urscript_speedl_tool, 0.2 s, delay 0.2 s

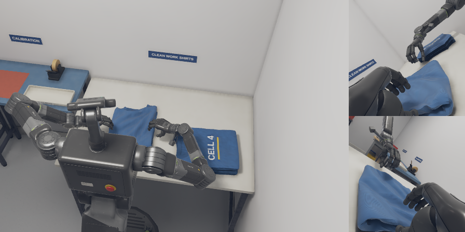R -59 1569 1219, -46 86 24, -75 -51 41, 44, tips 15 18 124, 21 76 126, 4 76 125, -13 77 122, -27 79 109. L -329 1564 1223, 55 83 10, -81 56 -17, 44, tips 15 -17 124, 21 -76 126, 4 -77 125, -13 -77 122, -28 -79 110. Base. Camera 2444, 3 76 65, 100 -4 0

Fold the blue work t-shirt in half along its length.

speedl(in_tool([-0.002, -0.002, 0.001, -0.01, 0.00, -0.02]), a=5) # right
rq_move(138) # right
set_thumb([0.000, 0.000, 0.000]) # right
set_index([0.000, 0.000, 0.000]) # right
set_middle([0.000, 0.000, 0.000]) # right
set_ring([0.000, 0.000, 0.000]) # right
set_little([0.000, 0.000, 0.000]) # right
speedl(in_tool([-0.001, 0.002, 0.002, 0.00, 0.00, 0.00]), a=5) # left
rq_move(138) # left
set_thumb([0.000, 0.000, 0.000]) # left
set_index([0.000, 0.000, 0.000]) # left
set_middle([0.000, 0.000, 0.000]) # left
set_ring([0.000, 0.000, 0.000]) # left
set_little([0.000, 0.000, 0.000]) # left
set_base([0.000, 0.000, 0.00])
